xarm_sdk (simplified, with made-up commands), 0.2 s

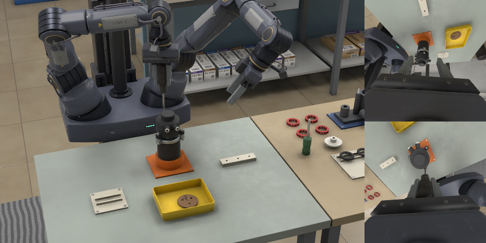R 363 66 287, 1 1 -100, -37 -93 -1, 29. L 486 250 270, -19 -54 -82, 94 -34 0, 61. Base. Camera 1968 -352 1146, -82 24 -52, 30 95 -2
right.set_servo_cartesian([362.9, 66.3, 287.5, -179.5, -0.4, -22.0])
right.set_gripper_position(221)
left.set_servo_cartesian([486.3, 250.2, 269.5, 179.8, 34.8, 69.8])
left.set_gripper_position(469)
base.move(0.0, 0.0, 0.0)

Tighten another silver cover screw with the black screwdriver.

right.set_servo_cartesian([363.2, 65.9, 279.8, -179.6, -0.3, -25.9])
right.set_gripper_position(144)
left.set_servo_cartesian([486.3, 250.2, 269.4, 179.8, 34.8, 69.7])
base.move(-0.1, 0.0, 0.0)
